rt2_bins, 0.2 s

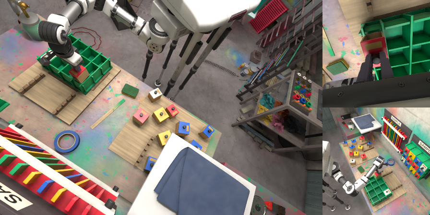R 700 -47 1078, -8 -4 -100, 39 -92 1, 16. Base. Camera 748 466 1753, -38 -16 -91, -78 59 22

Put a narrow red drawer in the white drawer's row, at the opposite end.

0 128 128 126 128 128 128 255 128 128 128
